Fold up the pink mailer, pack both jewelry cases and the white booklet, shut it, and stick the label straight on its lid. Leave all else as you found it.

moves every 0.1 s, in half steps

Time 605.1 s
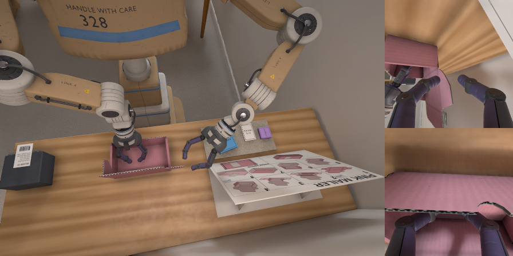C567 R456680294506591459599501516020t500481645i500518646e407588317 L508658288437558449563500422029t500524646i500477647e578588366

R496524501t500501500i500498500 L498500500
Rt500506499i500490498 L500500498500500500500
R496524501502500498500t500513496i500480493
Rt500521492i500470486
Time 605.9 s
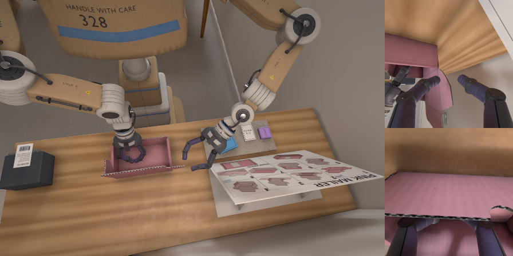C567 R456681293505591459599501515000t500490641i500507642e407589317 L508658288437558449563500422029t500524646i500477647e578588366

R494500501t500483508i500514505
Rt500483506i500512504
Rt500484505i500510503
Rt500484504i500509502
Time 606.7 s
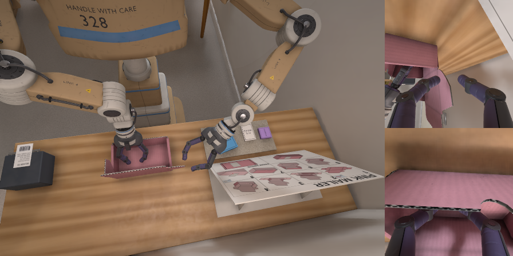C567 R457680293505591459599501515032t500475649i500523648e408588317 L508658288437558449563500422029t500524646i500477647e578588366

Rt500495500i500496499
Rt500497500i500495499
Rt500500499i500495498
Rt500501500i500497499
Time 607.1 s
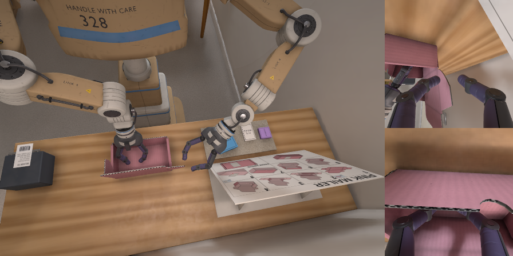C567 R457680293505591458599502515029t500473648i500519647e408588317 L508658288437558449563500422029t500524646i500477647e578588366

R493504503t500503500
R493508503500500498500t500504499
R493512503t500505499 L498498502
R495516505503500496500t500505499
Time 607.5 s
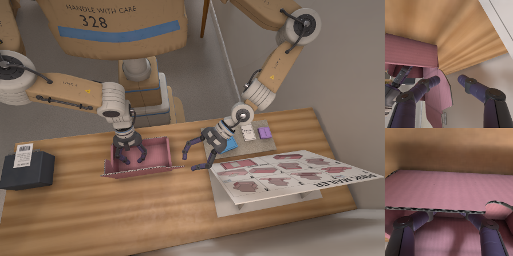C567 R456680293505591458599502515025t500476647i500518646e407588317 L508658288437558449563500422029t500524646i500477647e578588366

R495520507t500505499 L496498499
R493524509505500497500t500506499 L496496499500500502500
hold
R495524509t500506500
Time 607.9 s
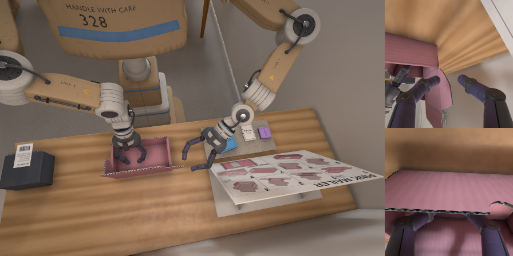C567 R455680293505591458599501515025t500478646i500520646e406588317 L508658288436557449563500422029t500524646i500477647e578588366

Rt500507500i500498501
hold
Rt500507500i500497501 L496498501
Rt500507500i500496501 L480498497
Rt500508499 L461496492
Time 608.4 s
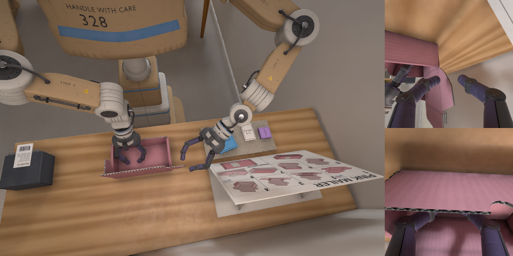C567 R455680293505590458599501515025t500479647i500520647e406588317 L506658287436557449563500422029t500524646i500477647e577589365

Ri500495500 L451496492
Rt500509498 L452496499500498498500
Ri500494500 L465496515500492498500
L479494533498486500500
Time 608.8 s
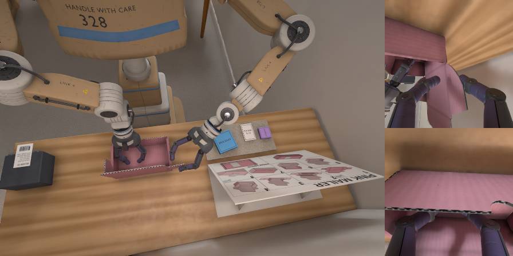C567 R455680293506591458599501515024t500479647i500520647e406588316 L498658288438558447566500424030t500524646i500477647e574590361

Rt500510498i500493500 L483494542498482500500
L475494543500482500500
L466494537500482500500t500497499
Rt500510497i500493499 L459494532500482500500t500496499
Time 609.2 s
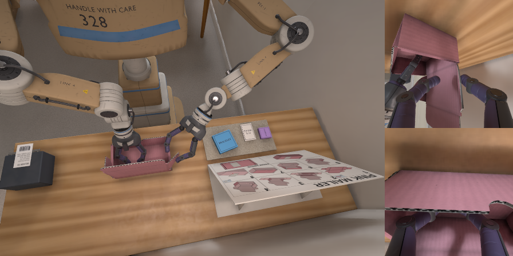C567 R455680293506591458599501515022t500480647i500519647e406588316 L493657295446558439575499434033t500527647i500477647e576593364

L452494523500480500500t500495499e477518478
L448494512500480500500t500495499e467518467
L445494500500482500500t500494498
Rt500502500 L445496490500482500500
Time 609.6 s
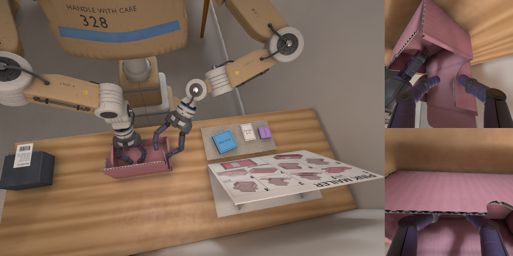C567 R456680293507591458599499515013t500487644i500517645e406589316 L483656297455558432584500445030t500524646i500477647e570597359

Rt500501501i500496501 L447498476500482500500t500495499
Rt500500501 L451500464498484500500t500496499
Rt500499501i500496501 L461502450498486500500
Rt500497501i500496501 L473502441500490500500t500499500
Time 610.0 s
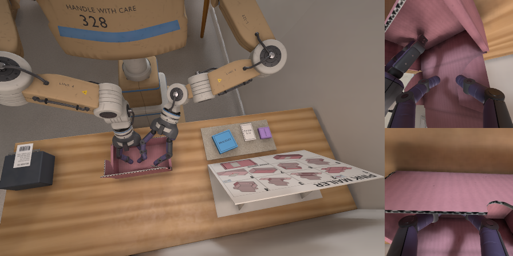C567 R456680293507591458599499515013t500487644i500517646e405589316 L475657288463557427589500455025t500520645i500477647e559601350

Rt500496502 L484502457500494500500t500501501
Rt500495502i500497502 Lt500503501
Rt500495503i500498502 Lt500505502
Rt500494503 Lt500507502
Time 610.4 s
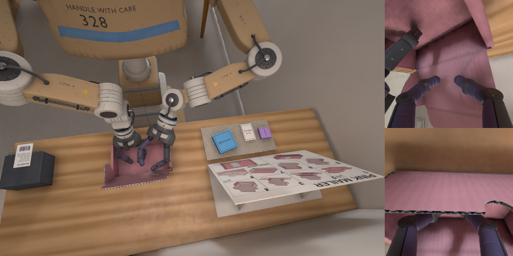C567 R456680293507591458599499515013t500486645i500516646e406589316 L474657284464557426590500456023t500517644i500477647e555601348

Rt500493503i500500502 L503496519500502500500t500508502
Rt500492503 L509494544500504500500t500509503e526492514
Rt500491503i500501502 L529492559500508500500t500509502
Rt500490503 L546492558500514500500t500506501
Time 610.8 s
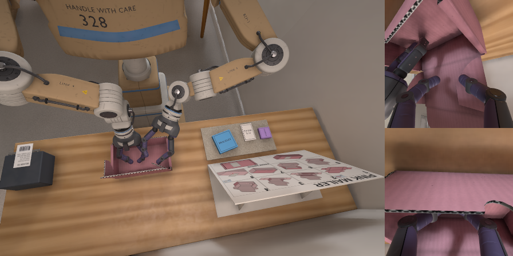C567 R456680293507591458599499515013t500486645i500515646e406589316 L478656293461558428588500453032t500526647i500477647e560600351

Rt500490503i500502502 L554494547500516500500
Rt500489503i500503502 L548496532500514500500t500498500
Rt500489503i500504502 L528496539t500496499
Rt500488503 L506494552500504500500
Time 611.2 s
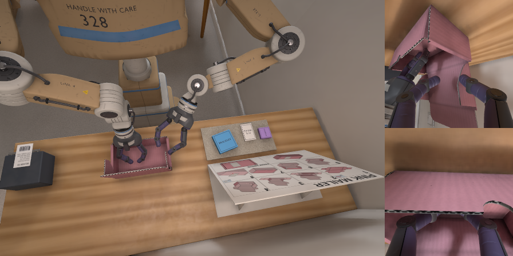C567 R456680293507591458599499515013t500485645i500515646e406589316 L487656302456558431584500446031t500525646i500477647e571597361

Rt500487504i500505502 L497494544
Ri500506502 L497498520t500499500
Rt500486505i500507503
Rt500485505
Rt500481504i500511503 Lt500497500i500504500
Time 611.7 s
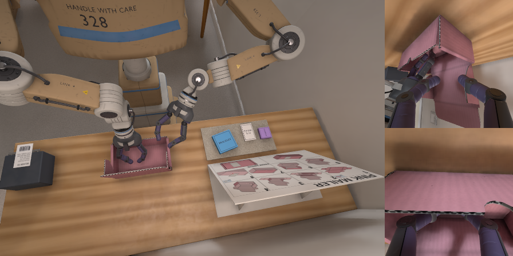C567 R456680293507591458599499515014t500485644i500515646e406589316 L486656306455558431584500445030t500524646i500477647e573599364

R491514509t500466502i500525502 Lt500495500i500505500
R493502509504498503500t500459501i500532501 Lt500498499i500503499
R497470510t500461499i500533500 Lt500489496i500516494
R495434509t500475498i500525499 L498496502t500497499i500505498
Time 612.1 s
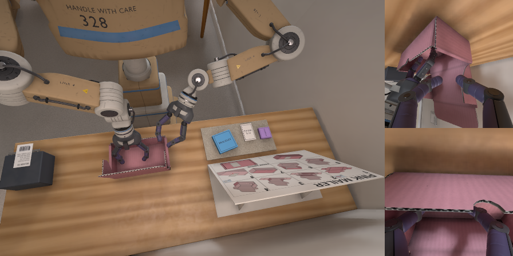C567 R456678294506591460599500516076t500449646i500541647e406587316 L486656305455558432584500445017t500518645i500484645e573599364

R495410519500500498500t500504500i500502499e499424492 Lt500491497i500513495
R493406529t500518501i500490500e510402498 Lt500504502i500493503
R493420533t500520501i500487500e513404508 L489498506509490497500
R493440533e513428510 L476496509519478495500i500491504e452468432
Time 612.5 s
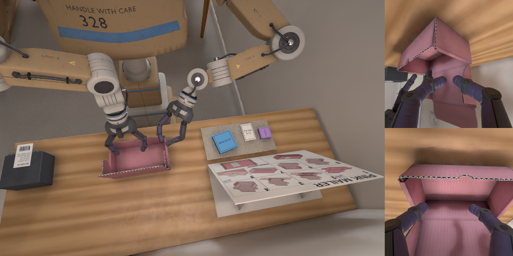C567 R455661299507591459599499516066t500458646i500541646e406570316 L486656306457559432585501447014t500517645i500486645e572598363

R486456526t500505500i500495500e505448509 L469492505523470493500t500502501
R470476514e486468500 L471494502521470493500
R459490502e475482494 L476494496521470493500e381446407
R458496498 L481496495521470493500
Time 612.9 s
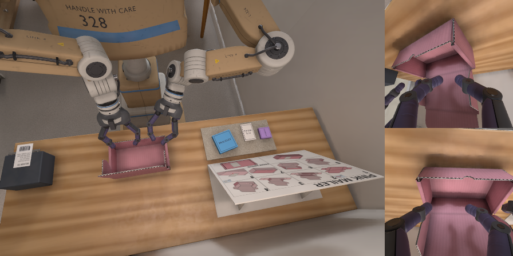C567 R450655302507591460599499516057t500463646i500536646e404562316 L480655307472570435594506465019t500518646i500482647e554589344

R446498494505504497500 L475500490526462492500e358444434
R427502489516514490500 L466514483534452489500e344434450
R416506483529528480500 L460526474541446486500e345440470
R424510480543544468500 L460538470539446486500e371474486
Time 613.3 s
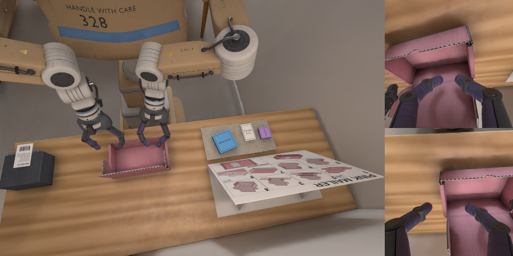C567 R437656299510594469599491505056t500463646i500536646e385562312 L475659303495585448600504497019t500518646i500482647e525577333

R441514479552552461500 L470550469530460490500e407512500
R451516478557558458500 L488562470517478496500
R463514480557556458500 L504564476
R469516481559558456500 L510564489
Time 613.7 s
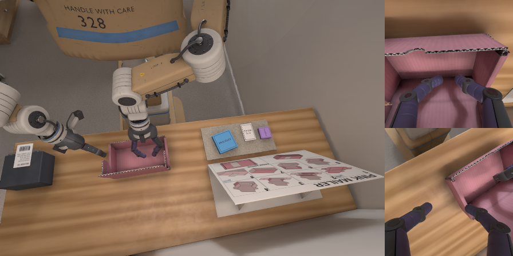C567 R426660295531595499586471458056t500463646i500536646e358571314 L471672297508592461599499517019t500518646i500482647e512583333

R472518482557556456500 L504552501
R472520482557558456500 L501538504
R480520483557558458500 L502526502
R490524486557558458500 L502524502
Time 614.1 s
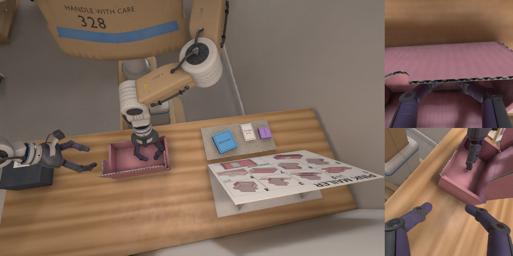C567 R421664292562577516551477417056t500463646i500536646e345585320 L471680296507591460599499516019t500519646i500483646e511589334

R498524490551552459500 L504524503
R500522490544546464500 Lt500501501
R501516492532534477500 Lt500496499i500505499
R503506496516516488500 Lt500491498i500513496
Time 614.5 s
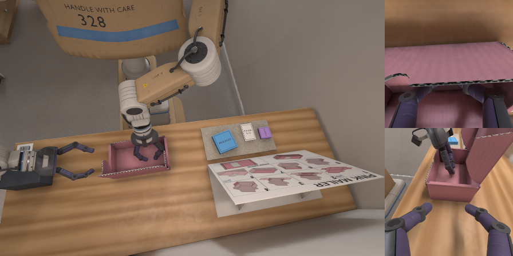C567 R421668289583555514517498402056t500463646i500536646e342598325 L471680296508591459599499516019t500519645i500483645e511589334

Lt500485494i500522491
Lt500480492i500527487
R502498502 Lt500504504i500488505
Lt500510506
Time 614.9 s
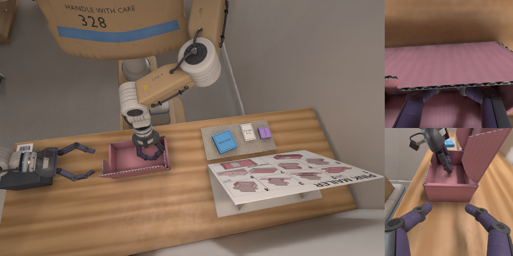C567 R421668289584553513515500401056t500463646i500536646e342599326 L472681296509591460599498516000t500511641i500498640e510590335

L502498502500500500500t500511506
Lt500511506i500488504
Lt500511505i500490503
Li500490503
